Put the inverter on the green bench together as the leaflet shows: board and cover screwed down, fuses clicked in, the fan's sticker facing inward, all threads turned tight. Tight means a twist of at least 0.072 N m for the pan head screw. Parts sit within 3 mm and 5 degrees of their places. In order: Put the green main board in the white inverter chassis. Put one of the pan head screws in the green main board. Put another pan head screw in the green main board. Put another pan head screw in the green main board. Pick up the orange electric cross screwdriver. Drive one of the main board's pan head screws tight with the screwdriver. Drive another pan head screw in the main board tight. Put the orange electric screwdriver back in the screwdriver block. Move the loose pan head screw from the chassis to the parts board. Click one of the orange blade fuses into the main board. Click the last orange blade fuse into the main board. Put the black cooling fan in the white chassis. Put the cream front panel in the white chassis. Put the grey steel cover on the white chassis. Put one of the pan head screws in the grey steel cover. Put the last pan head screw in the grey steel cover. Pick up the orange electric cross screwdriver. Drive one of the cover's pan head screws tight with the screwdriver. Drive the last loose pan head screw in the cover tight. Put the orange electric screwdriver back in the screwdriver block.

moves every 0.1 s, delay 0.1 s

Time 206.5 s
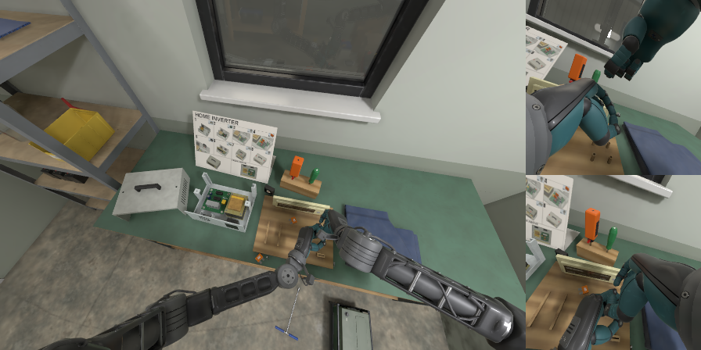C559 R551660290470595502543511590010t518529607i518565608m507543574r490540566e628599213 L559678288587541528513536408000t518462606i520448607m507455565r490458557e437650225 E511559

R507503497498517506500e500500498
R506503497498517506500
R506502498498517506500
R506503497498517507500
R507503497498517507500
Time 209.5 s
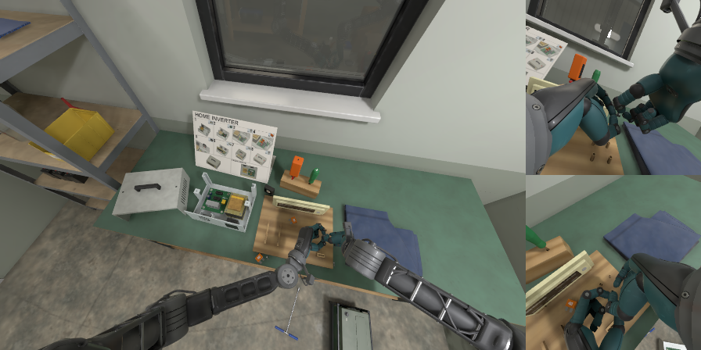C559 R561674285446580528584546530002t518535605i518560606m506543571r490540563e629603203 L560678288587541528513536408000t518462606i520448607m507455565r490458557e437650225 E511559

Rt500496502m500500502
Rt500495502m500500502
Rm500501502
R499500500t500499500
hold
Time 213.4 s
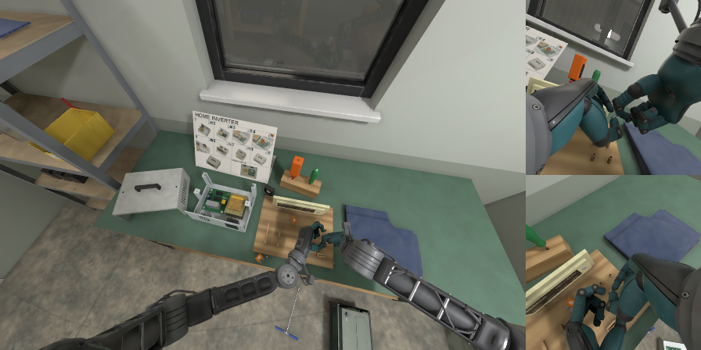C559 R561675285446580528584546529000t518536606i519555608m507544566r490541559e629603203 L559678288587541528513536408005t518468606i518438607m507456573r490460564e437650225 E511559

L495498499
L491496497
L488495496
L489495496
hold
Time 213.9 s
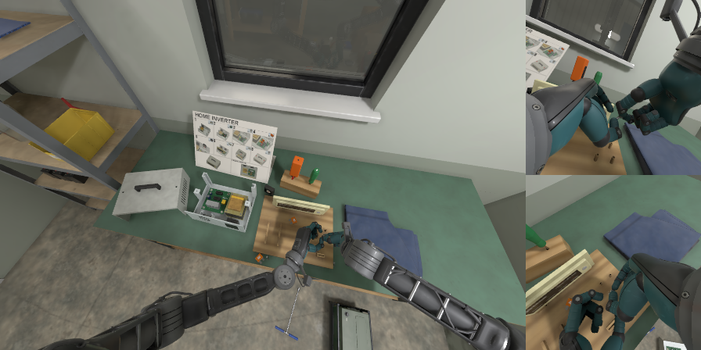C559 R561675285446580528584546529000t518536606i519555608m507544566r490541559e629603203 L556676287587541528513536407005t518468606i518438607m507456574r490460566e434651223 E511559

L498499500
hold
hold
hold
R498498501501496498500 L490496497
R496496503501492496500 L479491496500501501500e476498498
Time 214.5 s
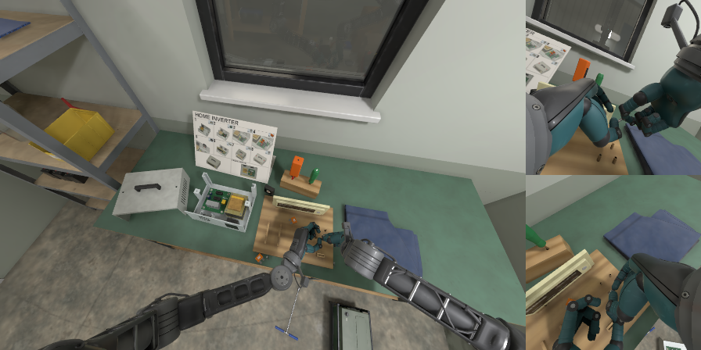C559 R561675285446580528584546529000t518536606i519555608m507544566r490541559e629603203 L555675287587541528513536408005t518468606i518438607m507456574r490460566e432651223 E511559

R493495504502488495500 L470491500502505504500e465496505
R492493506502485493500 L468490507504509507500e460492515
R492492506502483492500 L468490511506512509500
R491492506502483492500 L469490513506514509500
R491493506503483493500 L469492513506514510500
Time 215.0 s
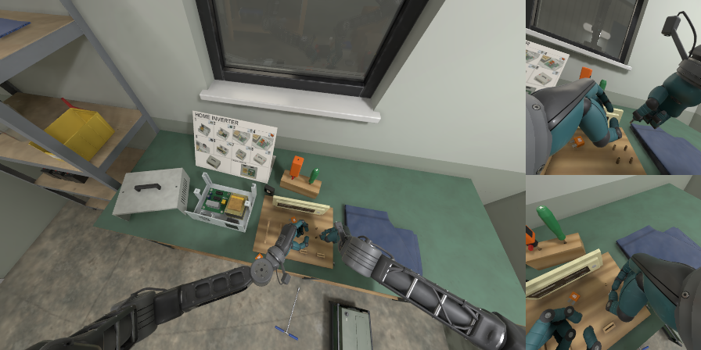C559 R558672287450584519579536549000t518536606i519554608m507544566r490541559e628603206 L540671287586548520499541409005t518468606i518438607m507456574r490460566e414647227 E511559

R492493506503483493500 L469492513506514510500
R492492506502483492500e500496510 L470492513506514510500
R491493505502483492500e499495511 L470492514506514510500
R491492506502483493500 L470492514506514510500
R492493505502483493500 L470493513506514510500
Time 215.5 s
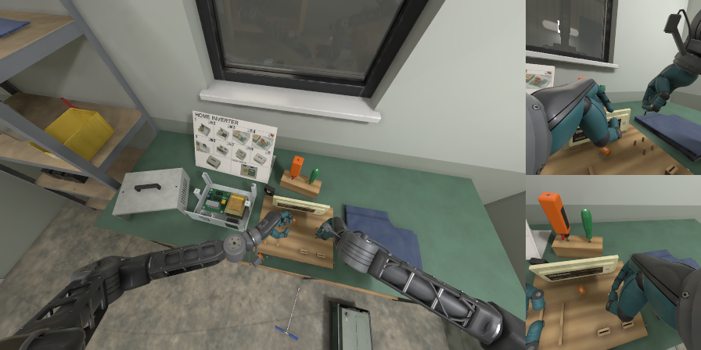C559 R553668290458591508564523574000t518536606i519554608m507544566r490541559e628602211 L524666294579562505468547418005t518468606i518438607m507456574r490460566e393631247 E511559

R492493505503483492500 L470493512506514511500
R491493505503484492500 L469492513506514511500
R491492505502484492500 L469492514506514510500
R491493505502483492500 L469492513506514510500
R491493505502483493500 L470492513506514511500
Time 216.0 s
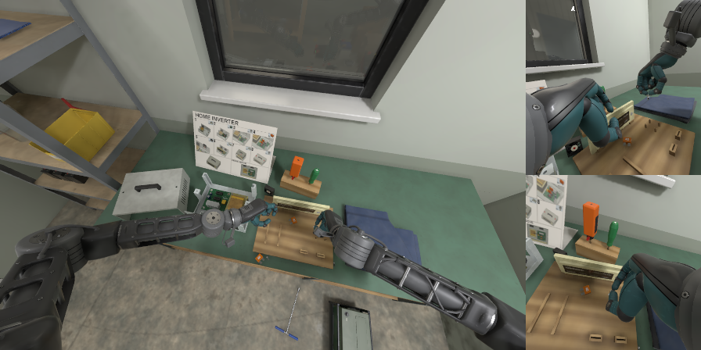C559 R549665292471596501541512591000t518536606i519554608m507544566r490541559e627601215 L507663300565576495440547435005t518468606i518438607m507456574r490460566e381608261 E511559

R491493505502483493500 L470492513506514511500e490463510
R491494505502483492500 L470493513506514510500e491472504
R491495504502483492500 L470494512505514511500e492475502
R491495504503483493500 L470492513506514511500
R491496505503484493500 L470492514506513511500
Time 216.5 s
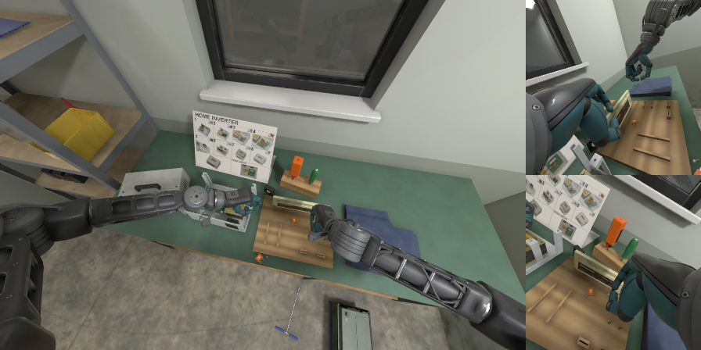C559 R545661295485599498511504599000t518536606i519554608m507544566r490541559e625599220 L490658306547587489418539458005t518468606i518438607m507456574r490460566e375589265 E511559

R491497505502484492500 L471492512506513510500
R491498504502483493500e497494511 L471492512506514510500
R492498505502482495500e499491509 L471492513506514510500
R492499504501482496500 L471492513506514510500
R491500504501482498500 L471492512506514511500
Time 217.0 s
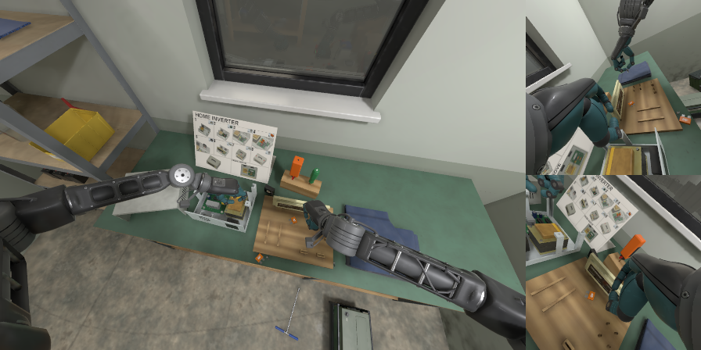C559 R541660297498600500480500598000t518536606i519554608m507544566r490541559e624597225 L474654313527596490405525484005t518468606i518438607m507456574r490460566e373582264 E511559

R491501505500482500500t500503498i500497499 L470492512506514511500e500489502
R492502505500482500500 L471493512506514511500e500489502
R492502505500481500500 L472493512506513510500e501489503
R492504504500481501500 L476494509504511508500e500493501
R493504505500481501500 L482495506503508507500
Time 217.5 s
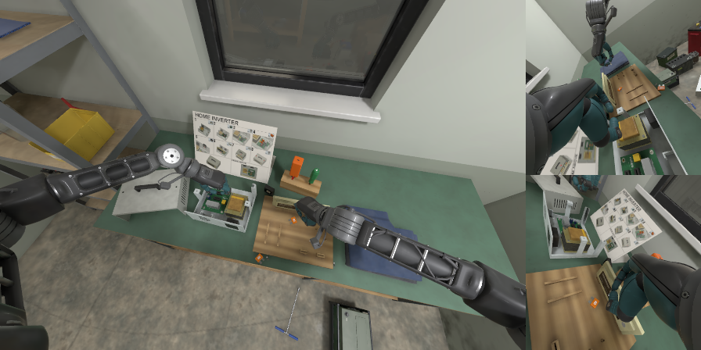C559 R536660299500600500448500585000t518536606i519555608m507544566r490541559e623594229 L457651319506600497401507511005t518468606i518438607m507456574r490460566e372577265 E511559

R492505505500482500500 L491498504502504504500
R492505505500482500500
R492505505500481500500t500503499i501497498 L500500500
R492505504500481500500
R492505505500481500500i501496498
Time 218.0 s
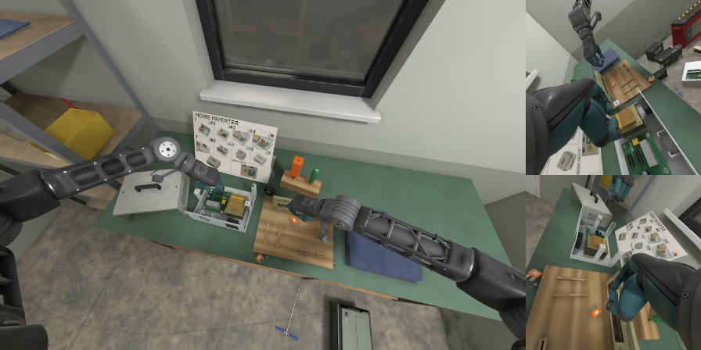C559 R532663302500600500422500563000t518536605i519555608m507544566r490541559e620592234 L452649321500600500402500518005t518468606i518438607m507456574r490460566e372576265 E511559

R492506505500481500500i500497498
R492506505500481500500
R492506505500481500500t501504498i501496497m500500499r500501499
R491506505500481500500t501505498m500501498r500501498
R491506505500482500500i501495497m500501498
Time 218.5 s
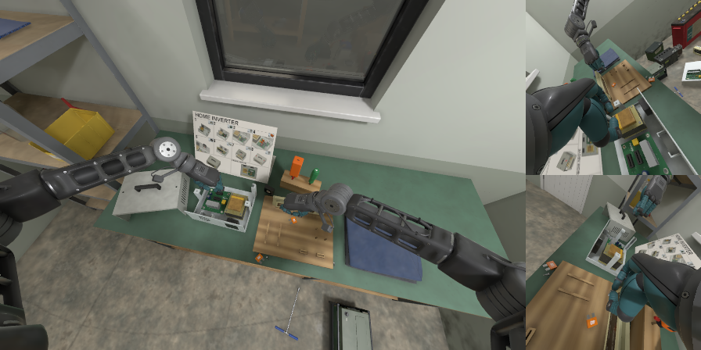C559 R527666305500600500405500532000t517536606i519554608m507544566r490542559e614593241 L452649321500600500402500518005t518468606i518438607m507456574r490460566e372576265 E511559

R492505505500482500500t501506497i501494497m500501498r500501498e484505514
R492506505500481500500e483505514
R492505505500481500500t500507497m500500499e482506514
R492505504500482500500m500500499
R493504504500485500500
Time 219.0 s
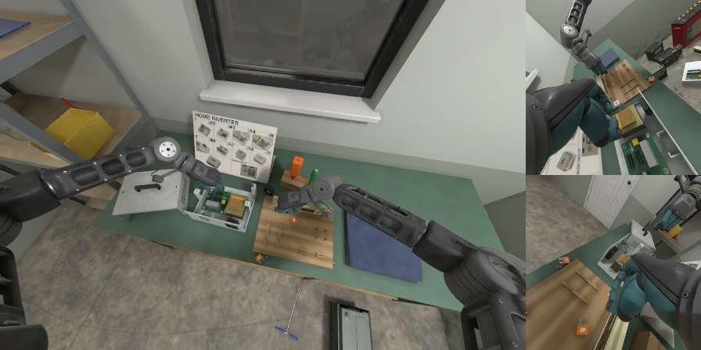C559 R523669307500600500400500498000t518536606i519554608m507545563r490543556e605597248 L452649321500600500402500518005t518468606i518438607m507456574r490460566e372576265 E511559

R495504503500488500500
hold
hold
R500500500500500500500
Rt501505497i500495497
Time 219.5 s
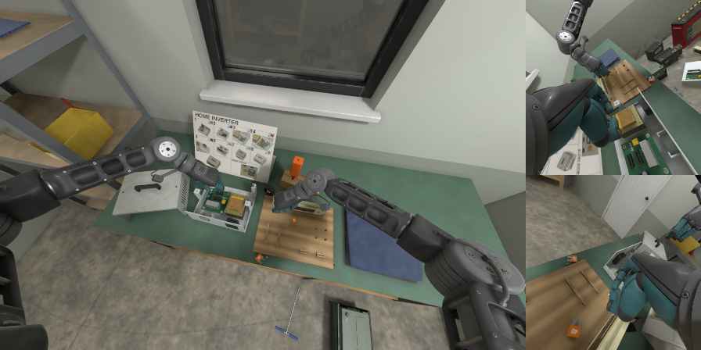C559 R521670308500600500402500481000t517536606i519554608m507545563r490543556e600598252 L452649321500600500402500518005t518468606i518438607m507456574r490460566e372576265 E511559

Rt501503498i500497498m500500501r500500501
Rm500499502r500499502
Rm500499503 B503500507
Rr500499502 B508500519
B514500533
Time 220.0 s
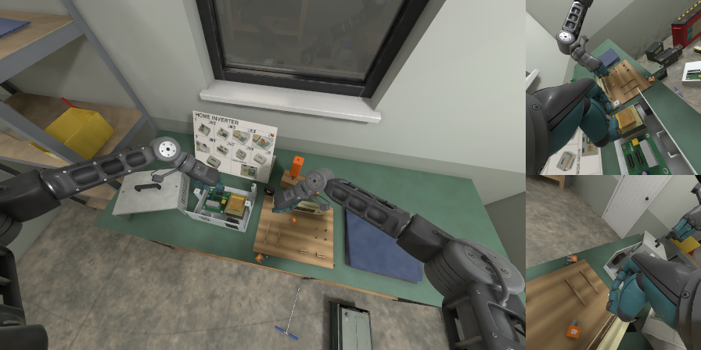C559 R520670309500600500402500481000t517536606i519554608m507544565r490542558e599598252 L451649321500600500402500518005t518468606i518438607m507456574r490460566e372576265 E511559

B520499546
B525498557
B528498565
B531496571
B532494576
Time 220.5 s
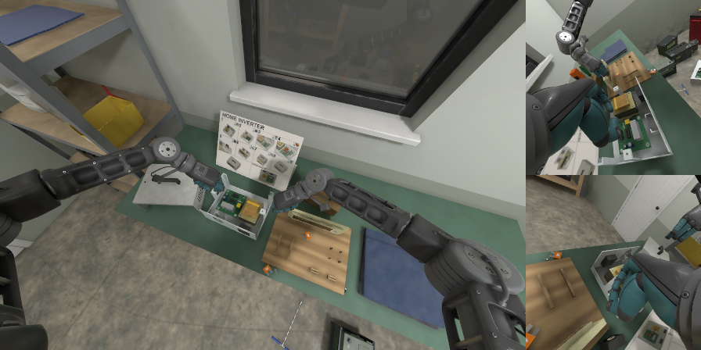C559 R524670312500600500402500480000t517536606i519554608m507544566r490542559e603598256 L455649323500600500401500517005t518468606i518438607m507456574r490460566e376576267 E511559

B532492577
B531490574
B529489570
B525490563
B520490554
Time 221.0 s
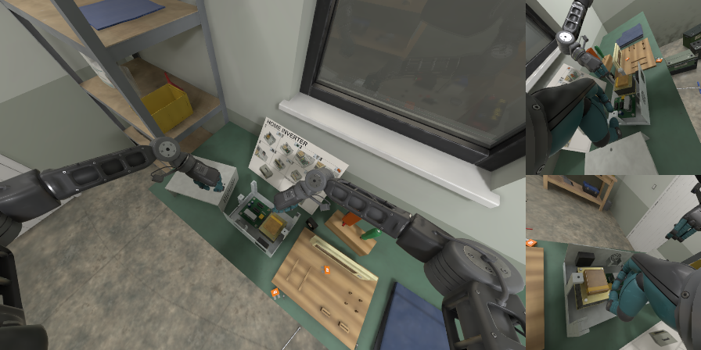C559 R519669311500600500402500480000t517536606i519554608m507544566r490542559e598597254 L450648323500600500402500517005t518468606i518438607m507456574r490460566e371574266 E511559

B515491543
B511494530
B506497516
hold
hold
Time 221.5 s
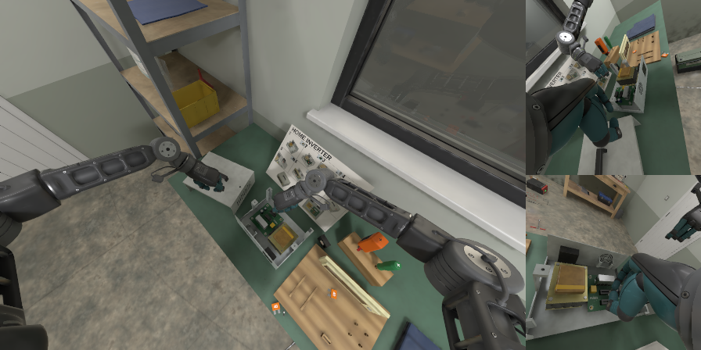C559 R522672315500600500402500482000t517536606i519554608m507544566r490542559e601600257 L454650328500600500402500519005t518468606i518438607m507456574r490460566e374577273 E511559

hold
hold
hold
hold
R500520501499498500500
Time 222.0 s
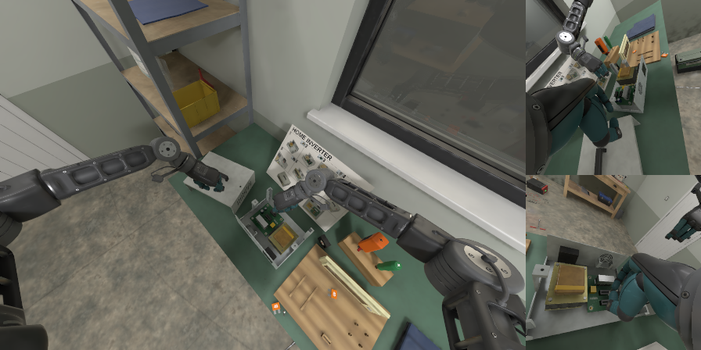C559 R523672315500600500402500482000t517536606i519554608m507544566r490542559e601600257 L454650328500600500402500519005t518468606i518438607m507456574r490460566e374577273 E511559

R499539503499496500500
R498549502498496499500m500500501
R499544503499496499500t501504498i501496498
R500528502t501505498m500500499r500500499e484510503
Ri501495497m500501498r500501498
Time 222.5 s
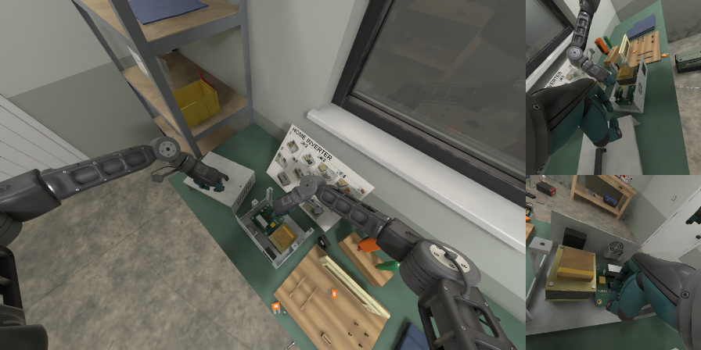C559 R522690316501600497403500477000t518536606i519554608m507544566r490542559e592609258 L454650328500600500402500519005t518468606i518438607m507456574r490460566e374577273 E511559

R501500501
Rm500501498r500501498
Rt501506497
hold
hold
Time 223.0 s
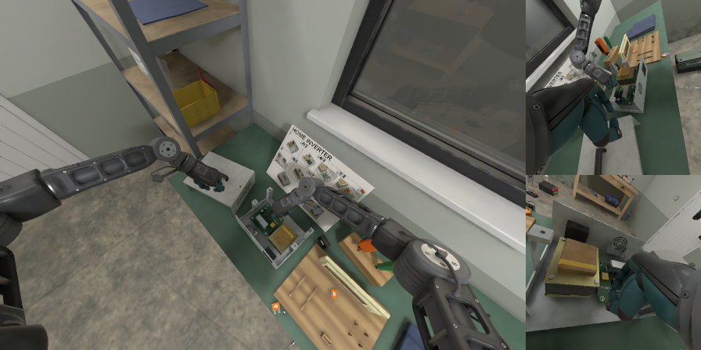C559 R522692316501600498403500476000t518536606i519554608m507545563r490543556e590609259 L454651328500600500402500519005t518468606i518438607m507456574r490460566e374577273 E511559

R501504499500504500500
R502508498500508501500
R503510498500506501500t500503498i501496498
R502508500m500499501r500499501
Ri500497498m500499502r500499502
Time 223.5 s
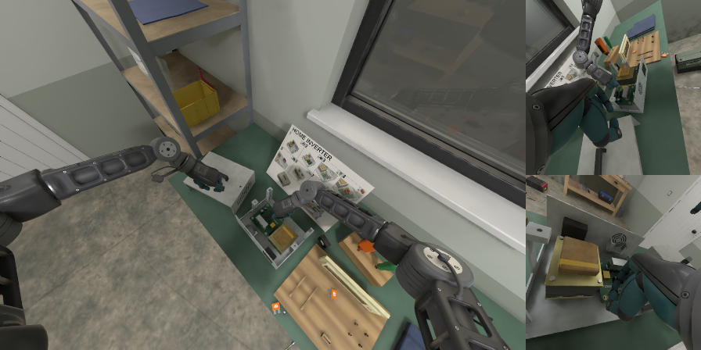C559 R523695315500600498401499483000t518536606i519554608m507545563r490543556e592611257 L454651328500600500402500519005t518468606i518438607m507456574r490460566e374577273 E511559

R499502500t500503499i500497498m500499503
Rr500499502
hold
R500499500
hold
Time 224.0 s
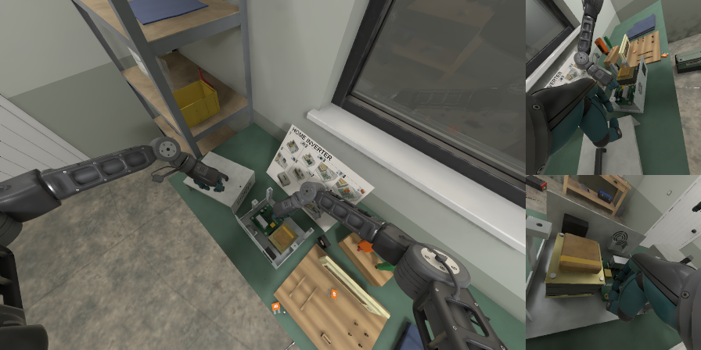C559 R523696316500600498401499483000t517536606i519554608m507544566r490542559e591612257 L454651328500600500402500519005t518468606i518438607m507456574r490460566e374577273 E511559

hold
hold
R500501500
R501503501
R501504501
R500503501
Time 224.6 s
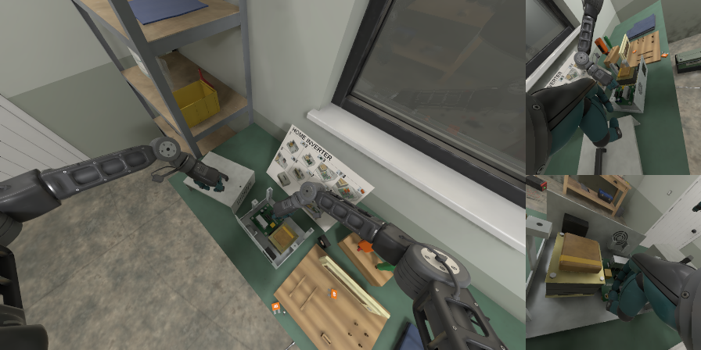C559 R523697316500600498401499483000t517536606i519554608m507544566r490541559e591612257 L454651328500600500402500519005t518468606i518438607m507456574r490460566e374577273 E511559

R500503500
R500503500
hold
R500501500
R500501500
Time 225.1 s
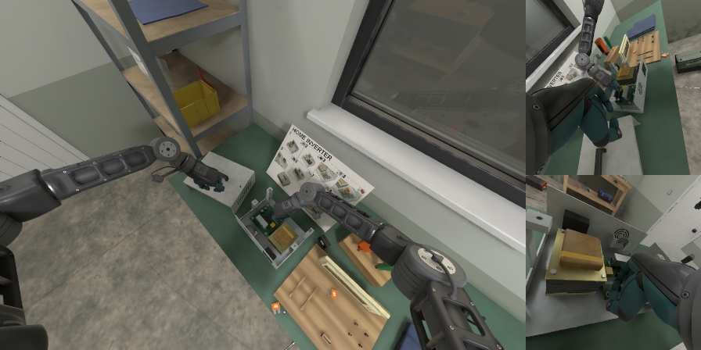C559 R523698316500600498401499483000t517536606i519554608m507544566r490541559e590613257 L454651328500600500402500519005t518468606i518438607m507456574r490460566e374577273 E511559

hold
hold
R500501500
hold
R500501500
hold
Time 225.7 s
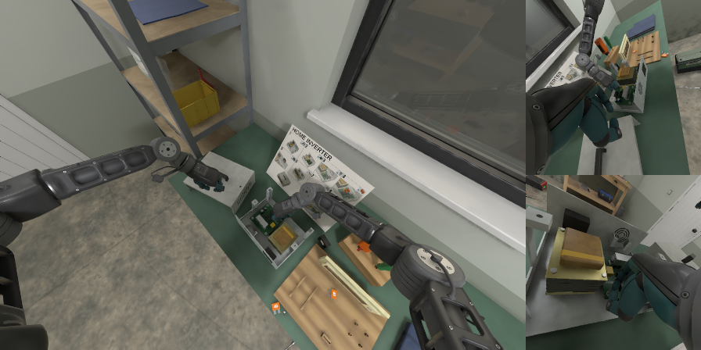C559 R523699316500600498401499483000t517536606i519554608m507544566r490541559e590613256 L454651328500600500402500519005t518468606i518438607m507456574r490460566e374577273 E511559

R500501500
hold
R499501500
R500501500
R500502500
hold
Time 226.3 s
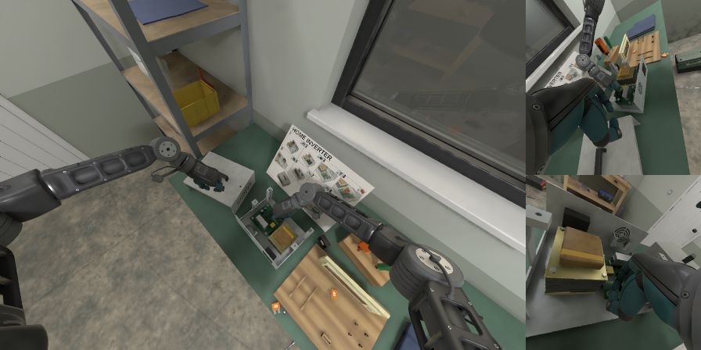C559 R523699316500600498401499483000t517536606i519554608m507544566r490541559e590613257 L454651328500600500402500519005t518468606i518438607m507456574r490460566e374577273 E511559

R500501500
R500501500
R500500500
hold
hold
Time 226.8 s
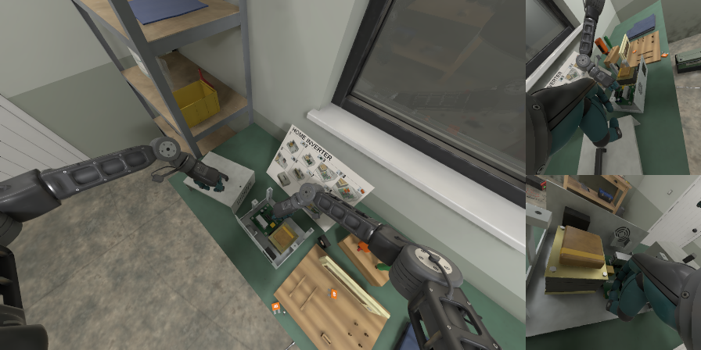C559 R523700316500600498401499483000t517536606i519554608m507544566r490541559e589614256 L454651328500600500402500519005t518468606i518438607m507456574r490460566e374577273 E511559

hold
hold
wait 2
Rt500502499i500499500
Rt500499500i500501500
Rt500497500i500502500
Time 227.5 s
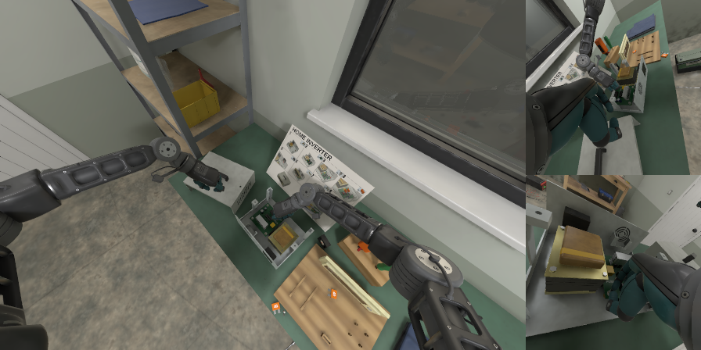C559 R523700316500600498401499483000t517536606i519554608m507544566r490541559e590613256 L454651328500600500402500519005t518468606i518438607m507456574r490460566e374577273 E511559

Rt500495501i499504500
Rt500498500i499506500m500500502r500499503
Rm500498504r500499505
Rm500499504r500499505
Rm499500505r500500504
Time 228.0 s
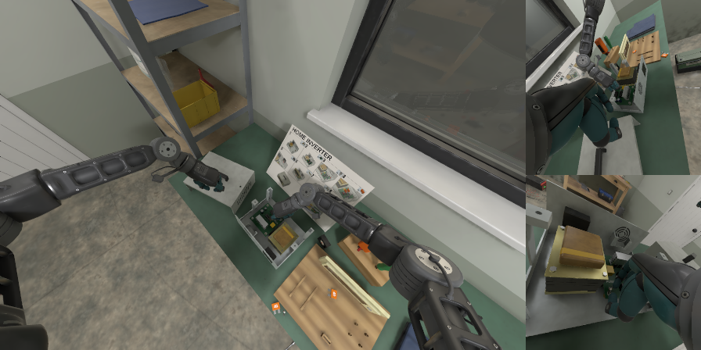C559 R523700316500600498401499483004t517533607i518560608m507543568r490540562e590613256 L454651328500600500402500519005t518468606i518438607m507456574r490460566e374577273 E511559

Rm499501504
Rm500500502
Rm500500502
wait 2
R500498499
R500496499
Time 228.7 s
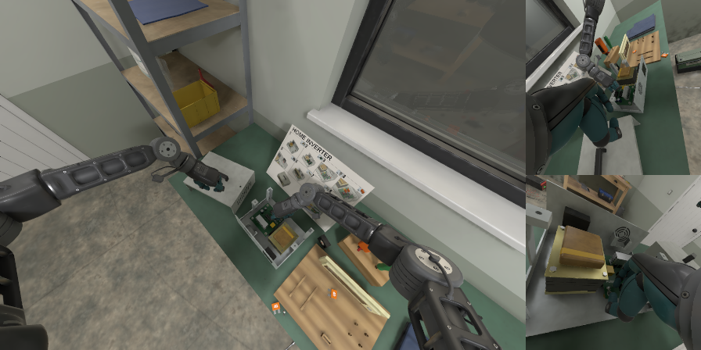C559 R523700316500600498401499483004t517533606i518561608m506543574r490540566e590613256 L454651328500600500402500519005t518468606i518438607m507456574r490460566e374577273 E511559

R500492500
R500488501
R500484501
R501482500
R500486500
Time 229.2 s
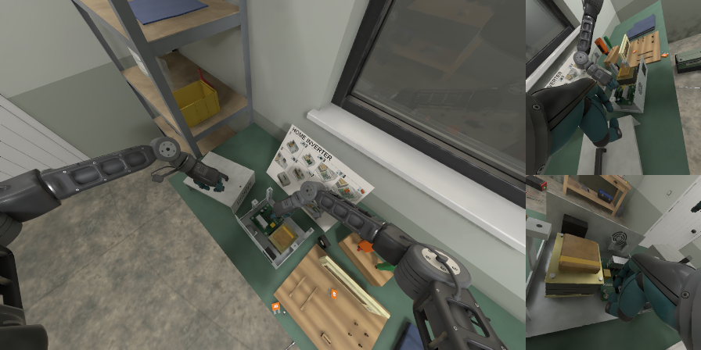C559 R523695316500600498401499483004t517533606i518561608m506543574r490540566e592611256 L454651328500600500402500519005t518468606i518438607m507456574r490460566e374577273 E511559

R500493500
hold
hold
hold
R500504499503505500500
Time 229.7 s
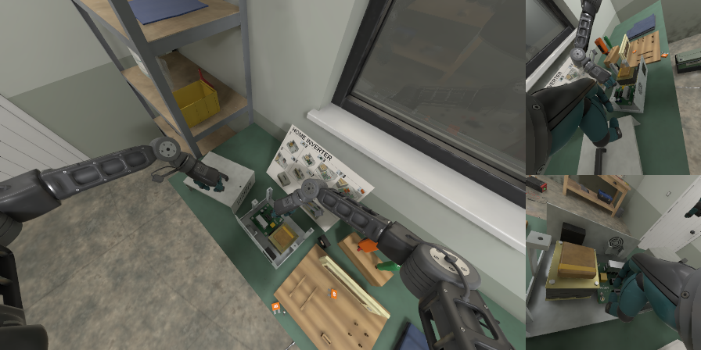C559 R523691316500600498401499483004t517533606i518561608m506543574r490540566e594610256 L454651328500600500402500519005t518468606i518438607m507456574r490460566e374577273 E511559

R500507498505511500500
R501509497506513501500
R501509498506512501500
R501509498506512501500e512499492
R501507498505512501500
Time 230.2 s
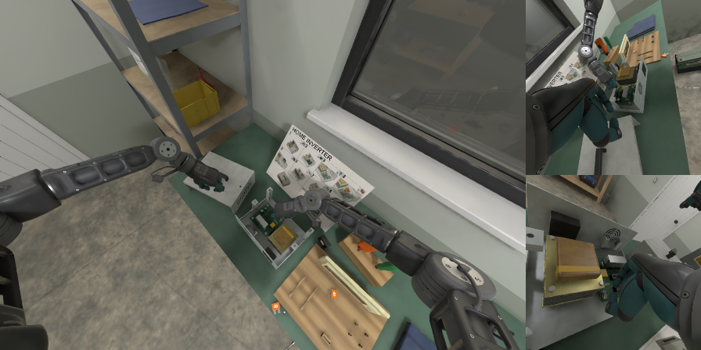C559 R524695315499600507400499502004t517533606i518561608m506543574r490540566e599611252 L454651328500600500402500519005t518468606i518438607m507456574r490460566e374577273 E511559

R501504499
R500502499501502500500
hold
R500500500
hold
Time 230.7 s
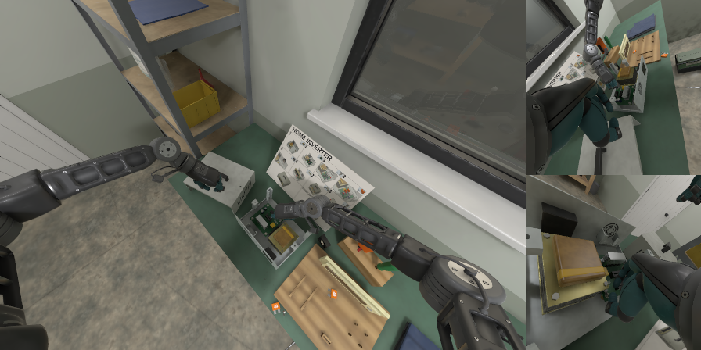C559 R524696315500599511401499511004t517533606i518561608m506543574r490540566e602610250 L454651328500600500402500519005t518468606i518438607m507456574r490460566e374577273 E511559

hold
hold
R500502501500501500500
R500505501500502500500
R500506500
R500506500500502500500
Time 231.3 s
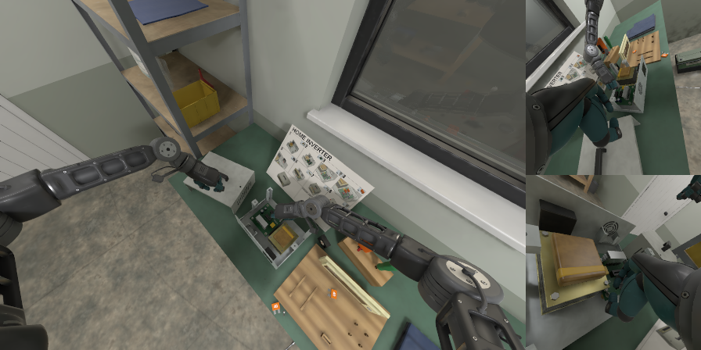C559 R524698315500599511401499513004t517533606i518561608m506543574r490540566e602611250 L454651328500600500402500519005t518468606i518438607m507456574r490460566e374577273 E511559

R500506501
R499505500500501500500
R499504500
R500504500
R500503500
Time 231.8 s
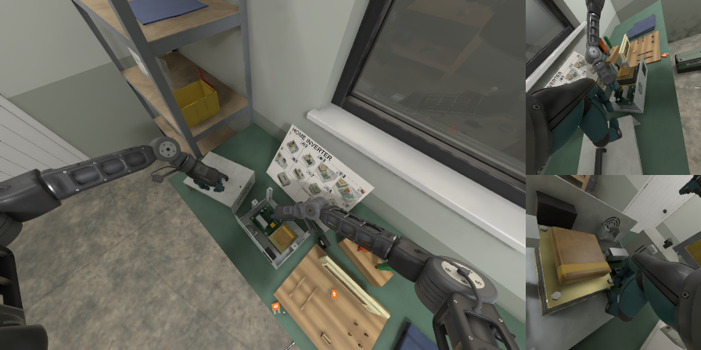C559 R524700315500599511401499514004t517533606i518561608m506543574r490540566e601612250 L454651328500600500402500519005t518468606i518438607m507456574r490460566e374577273 E511559

R500502500
R500503500
R500503501
R500500500
Ri500501500
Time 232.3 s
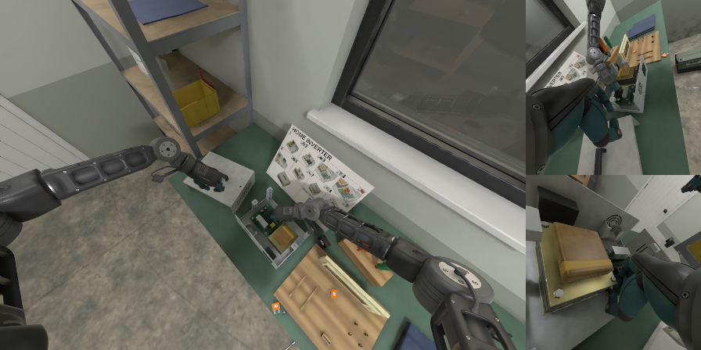C559 R524702315500599511401499514004t517533606i518561608m506543574r490540566e600613250 L454651328500600500402500519005t518468606i518438607m507456574r490460566e374577273 E511559

R500499501
hold
hold
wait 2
R500500501500497500500
R500500500500494500500
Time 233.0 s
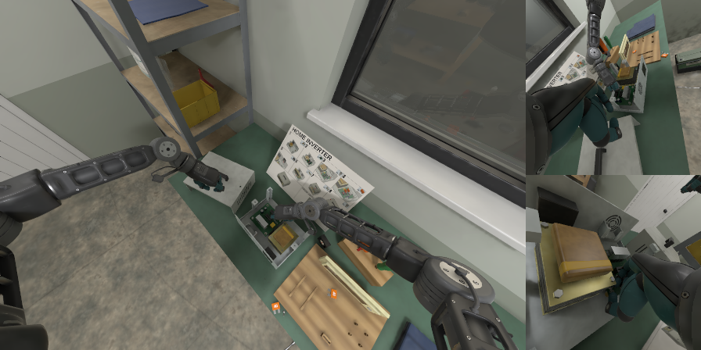C559 R524701315500599511401499514005t517533606i518561608m506543574r490540566e600613250 L454651328500600500402500519005t518468606i518438607m507456574r490460566e374577273 E511559

hold
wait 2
R500500500
hold
R500501500
R500502500
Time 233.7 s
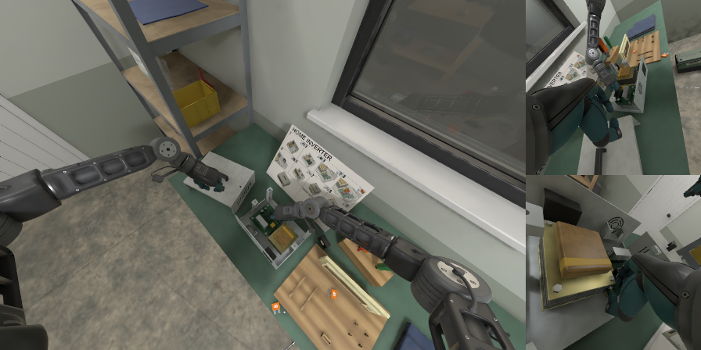C559 R524701315500599511400499509005t517533606i518562608m506543574r490540566e600614250 L454651328500600500402500519005t518468606i518438607m507456574r490460566e374577273 E511559

R500502500
R500502500
R500502500
R500502500
R500502500
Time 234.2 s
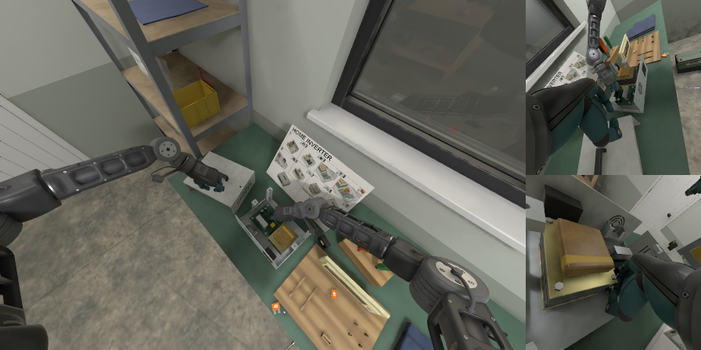C559 R524702315500599511400499509005t517533606i518562608m506543574r490540566e599614250 L454651328500600500402500519005t518468606i518438607m507456574r490460566e374577273 E511559

R500502500
R500503500
R500500500
hold
hold
Ri499500501
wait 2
Rt500505500i500495500
hold
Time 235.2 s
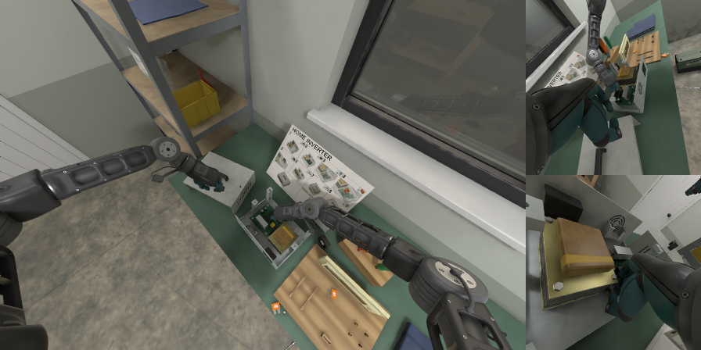C559 R524703315499599511400499509004t517533606i518561608m506543574r490540566e599614250 L454651328500600500402500519005t518468606i518438607m507456574r490460566e374577273 E511559

hold
Ri500495500
hold
Rt500501500i500495500
Rt500503500i500497500
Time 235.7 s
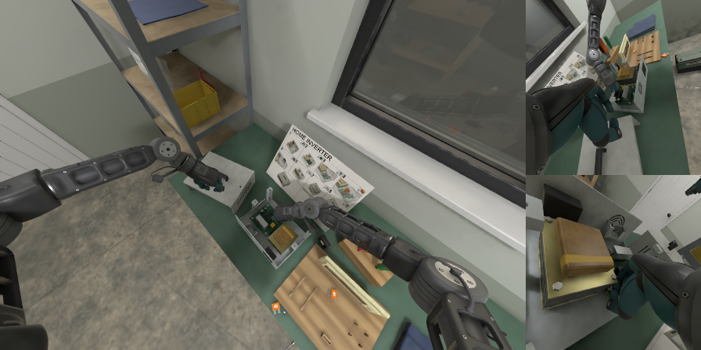C559 R524703316499599511400499509000t517538606i519554608m506543574r490540566e599614250 L454651328500600500402500519005t518468606i518438607m507456574r490460566e374577273 E511559

Rt500504500
Rt500501499i500499499
Rt501502498i501496498m500500497r500500498
Rt501502497r500500497
Rt501503498m500500497
